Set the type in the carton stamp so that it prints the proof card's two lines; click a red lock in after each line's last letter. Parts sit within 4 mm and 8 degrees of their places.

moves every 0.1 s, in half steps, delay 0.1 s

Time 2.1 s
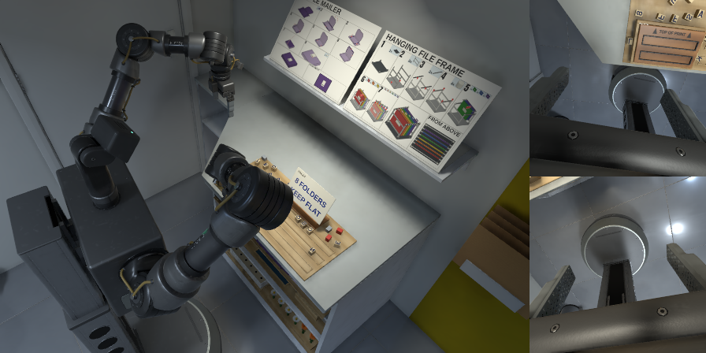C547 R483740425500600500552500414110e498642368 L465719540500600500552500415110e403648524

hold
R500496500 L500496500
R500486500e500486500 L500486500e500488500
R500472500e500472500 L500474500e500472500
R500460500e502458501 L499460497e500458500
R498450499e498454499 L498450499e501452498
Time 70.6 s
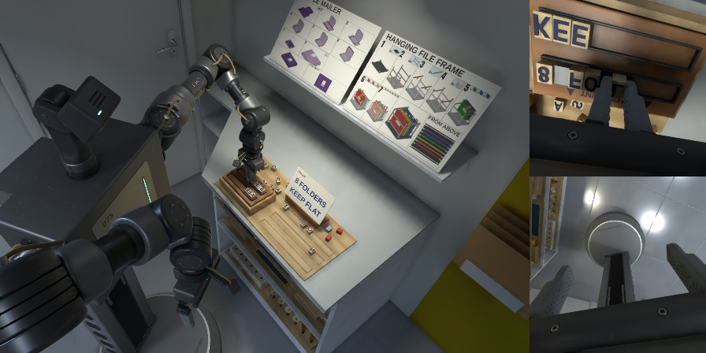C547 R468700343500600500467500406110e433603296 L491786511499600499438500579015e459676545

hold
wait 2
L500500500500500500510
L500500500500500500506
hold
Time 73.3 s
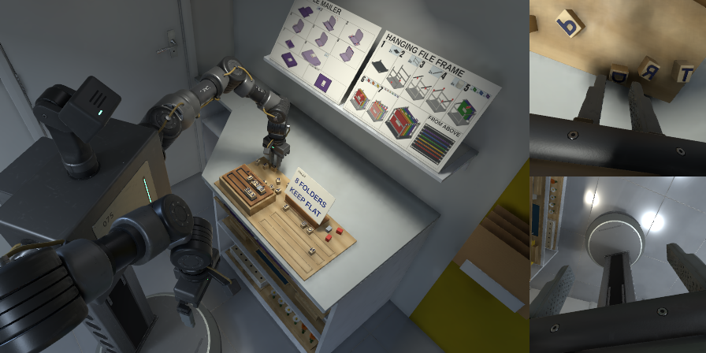C547 R468700343500600500467500406110e433603296 L517797541500600500425500566028e471686539

L501528498
L500516500
L500508500500498500489
hold
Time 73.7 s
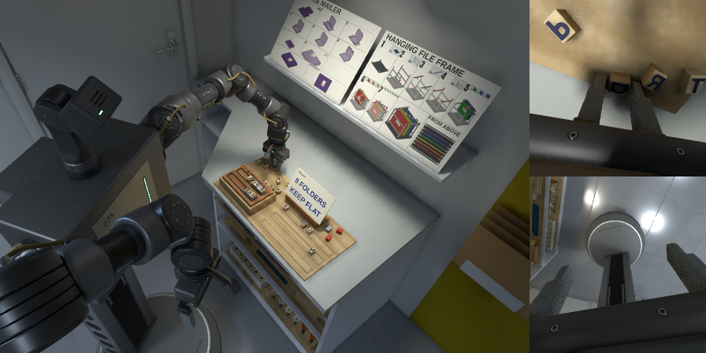C547 R468700343500600500467500406110e433603296 L517801541500600500425500566028e473688538

hold
hold
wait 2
L500496500500500500495
L500482500
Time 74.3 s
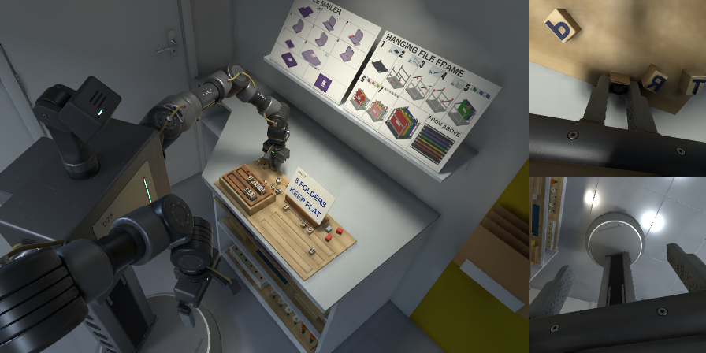C547 R468700343500600500467500406110e433603296 L517801541500600500425499566021e473688538

L497462498500496500500
L489432491502476501500
L477410480502452504500
L458416465503426507500
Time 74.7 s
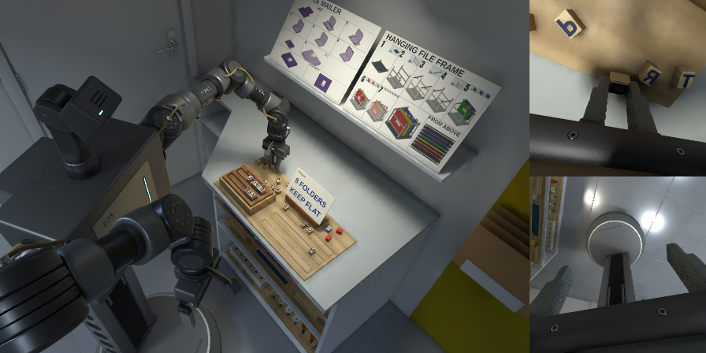C547 R468700343500600500467500406110e433603296 L516792540499600501418499558021e468681542

L440436450502410508500
L430460439501404510500
L425474435498404511500
L422486433498404511500
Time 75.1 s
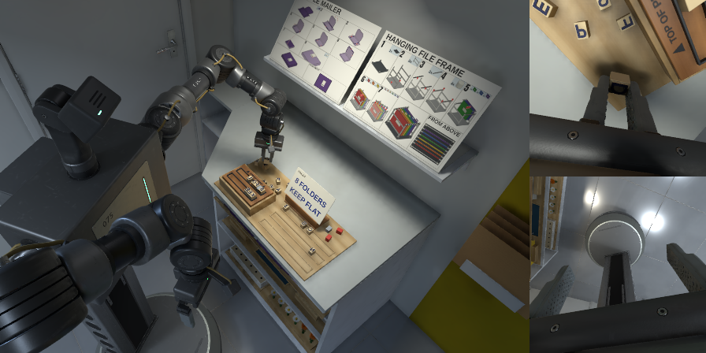C547 R468700343500600500467500406110e433603296 L504780530494600500400494502021e460675545

L423492436496408509500
L432500443496422509500
L446506454496442507500e478496507
L465512469498466503500
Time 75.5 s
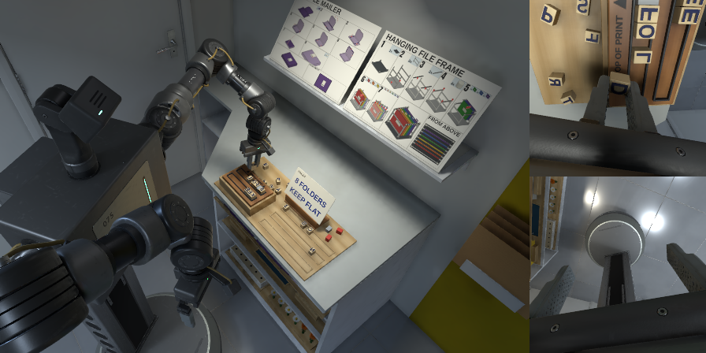C547 R468700343500600500467500406110e433603296 L490778519490599494416488447021e455672547

L482510483
hold
hold
hold
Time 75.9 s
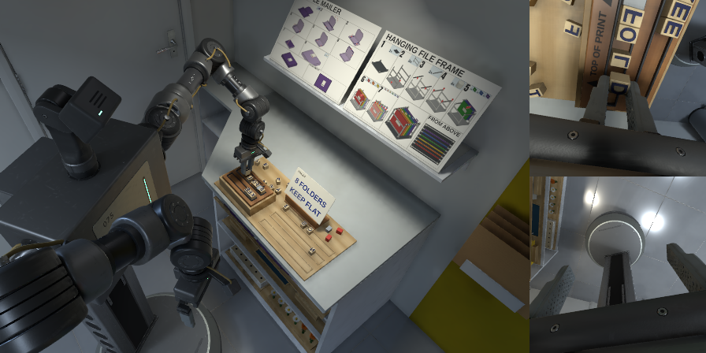C547 R468700343500600500467500406110e433603296 L487780516490599492422487438021e454672547

L499516497
L499530497
L500530500
L502518501
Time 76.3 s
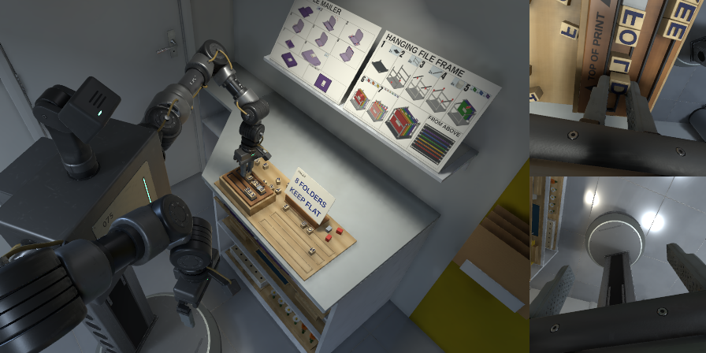C547 R468700343500600500467500406110e433603296 L487784515490599492422487439021e456674546

L502508501
L504504501
L505504496504500493500
L507504490512500486500
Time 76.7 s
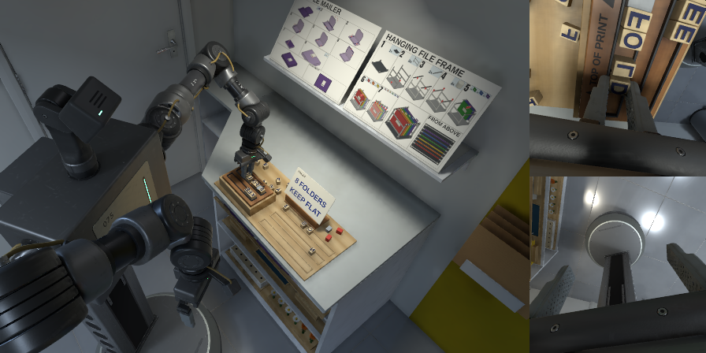C547 R468700343500600500467500406110e433603296 L487786515491599493422489439021e457675546

L507504486513500485500
L511504483509500487500
L509504487
L506502492
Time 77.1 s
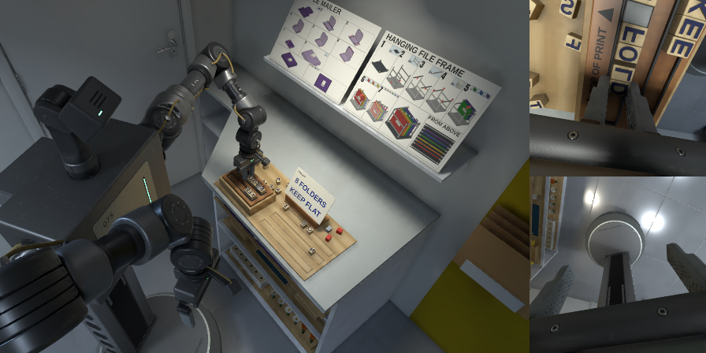C547 R468700343500600500467500406110e433603296 L489787513500600499421500438021e458675546

hold
hold
hold
L500500500502500501510
hold
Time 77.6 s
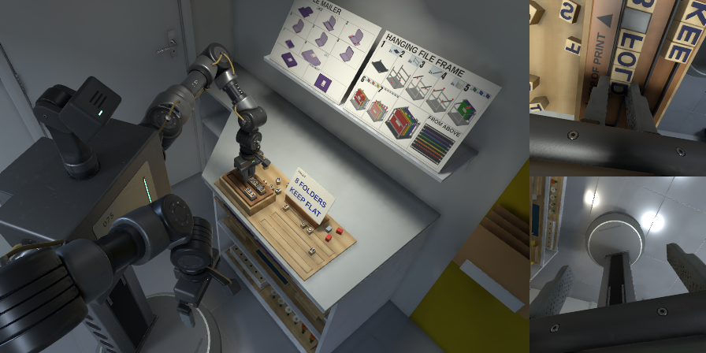C547 R468700343500600500467500406110e433603296 L489787512500600500421499438021e458676546

hold
hold
hold
L498500499
L498490499
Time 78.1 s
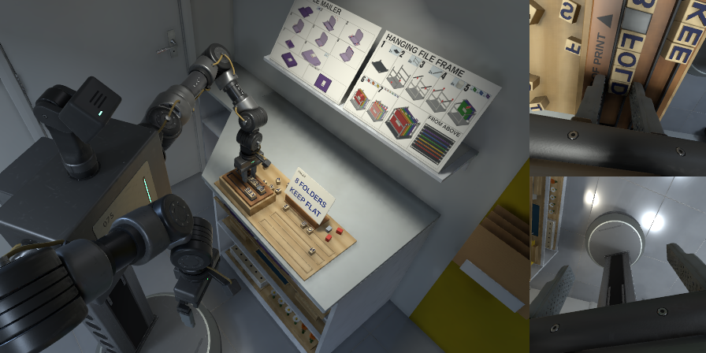C547 R468700343500600500467500406110e433603296 L490787512499600500421499438031e459676545

L496474499
L493452510498508496500
L487430523494520494500
L511438534488538492500
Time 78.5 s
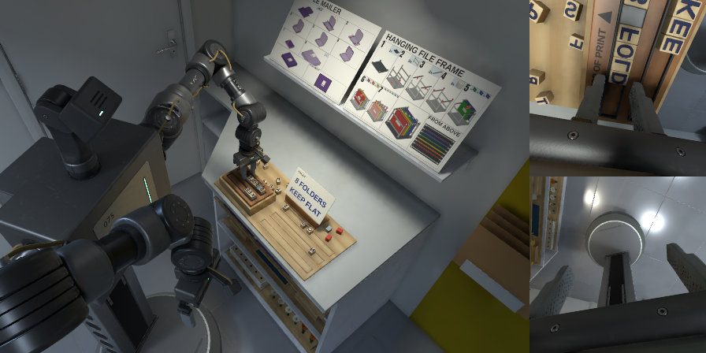C547 R469700343500600500467500406110e433603296 L488778514501600498418500443031e452670547

L557474533481560492500
L604510531477574492500
L628528525476578493500
L625534521476574496500
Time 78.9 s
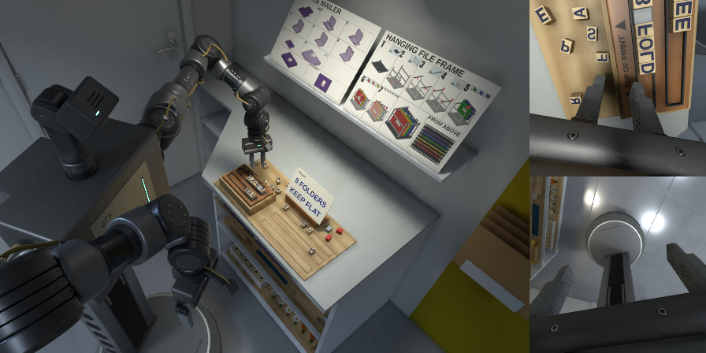C547 R468700343501600500467500406110e433603296 L504777520502599483401499484031e455672546

L614534514478570500500
L596530507480566501500
L579524490481564504500e626564423
L563522477481562507500e637548404
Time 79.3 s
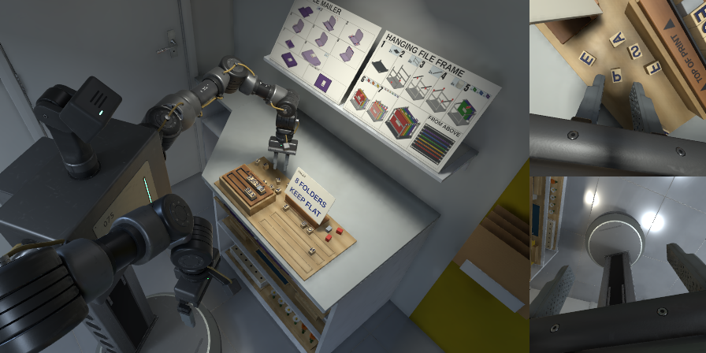C547 R468700343501600500467500406110e433603296 L524783521489594469405499531031e478687535

L553520471484556506500e630532392
L531526468492536504500
L511530469497518501500
L495528482500506500500
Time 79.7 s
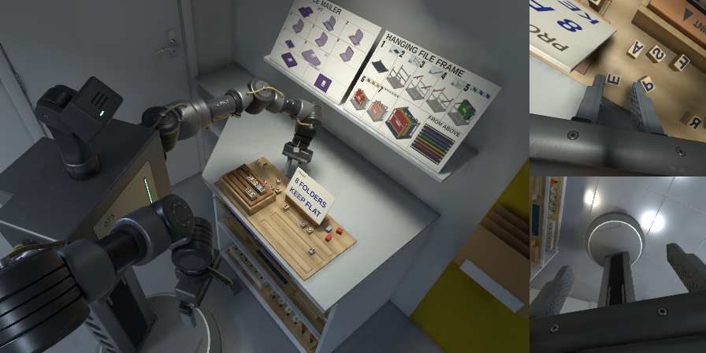C547 R469700343500600500467500406110e433603296 L532788515477591466417500555031e496692520

L494518494
L497510501
hold
hold
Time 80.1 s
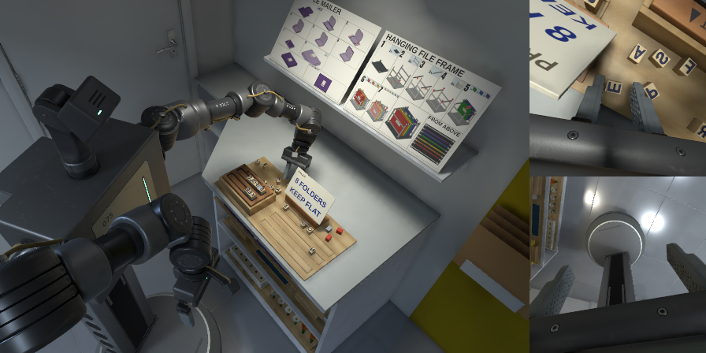C547 R468700343500600500467500406110e433603296 L531791514477591466417500556031e496694519

hold
hold
hold
L500522500
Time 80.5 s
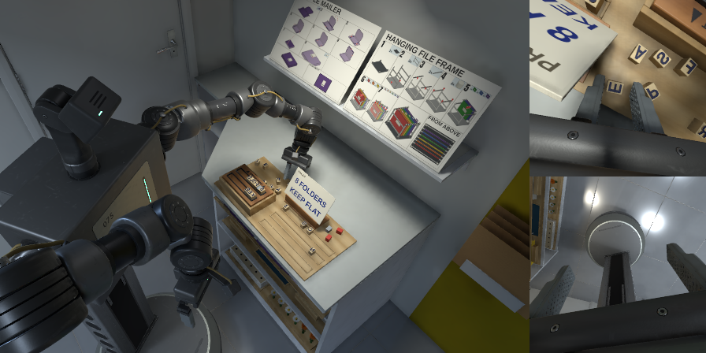C547 R468700343500600500467500406110e433603296 L531791514477591466417500556031e496694519

L500544500
L500548500
L502532501500498500500
L500516500
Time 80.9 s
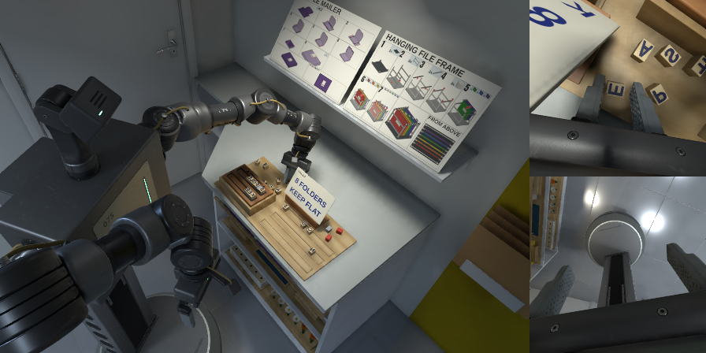C547 R468700343500600500467500406110e433603296 L531799514477591466417500556031e498700515

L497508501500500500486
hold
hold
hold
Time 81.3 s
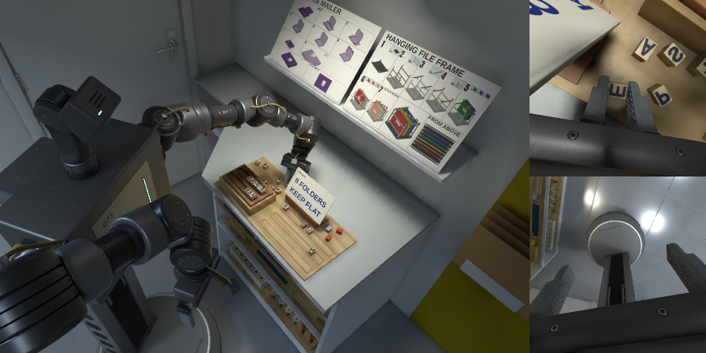C547 R468700343500600500467500406110e433603296 L531800514477591466417500556021e499701514

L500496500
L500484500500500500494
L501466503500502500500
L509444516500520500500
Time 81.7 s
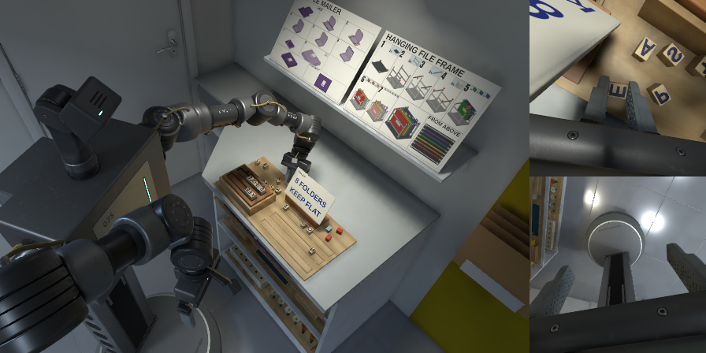C547 R468700343500600500467500406110e433603296 L531797514477591466417500556021e498698516

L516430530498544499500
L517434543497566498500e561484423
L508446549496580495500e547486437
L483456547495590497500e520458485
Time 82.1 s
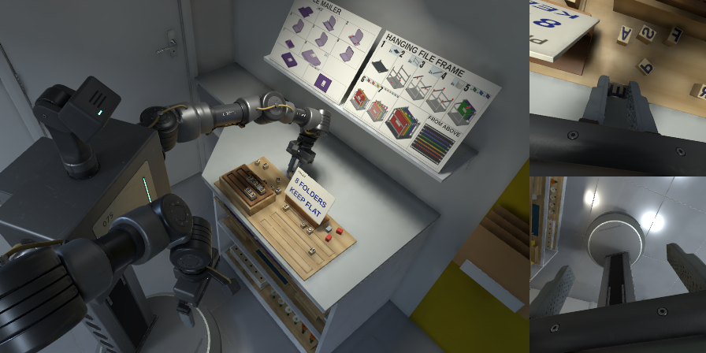C547 R468700343500600500467500406110e433603296 L534785522467591475445503584021e507694505

L453462541495592497500e485430540
L426466532494588498500
L413468521494586498500
L404472510494584501500
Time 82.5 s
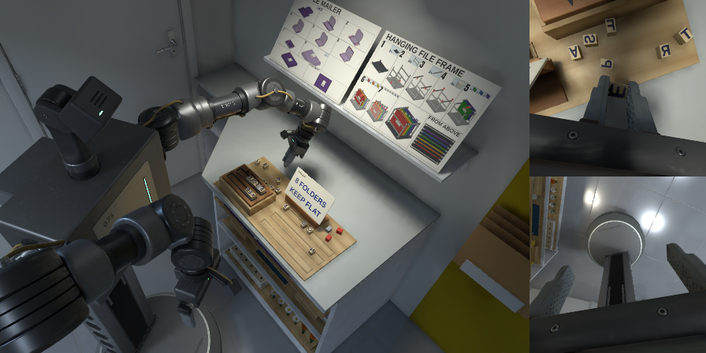C547 R468700343500600500467500406110e433603296 L522778529460591495503507600021e500679517

L403476500496584502500
L400480491495580504500
L398486480495578504500
L398494465495572504500
